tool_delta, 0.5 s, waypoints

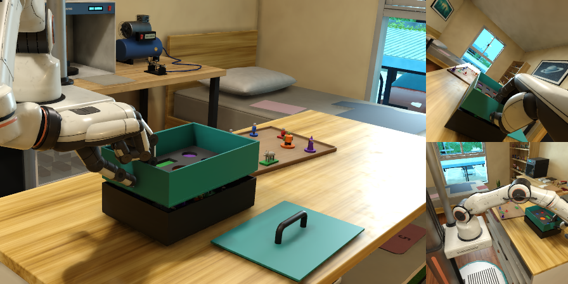R -119 347 879, 42 83 36, 63 -55 54, 2, tips 21 54 176, 33 75 177, 8 78 177, -15 61 79, -31 59 72. Base. Camera 1314, 2 31 95, 100 -6 0

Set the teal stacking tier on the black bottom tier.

R501495504499500500498t505525490i497489496m499488494r500501499l501499500 B500500500
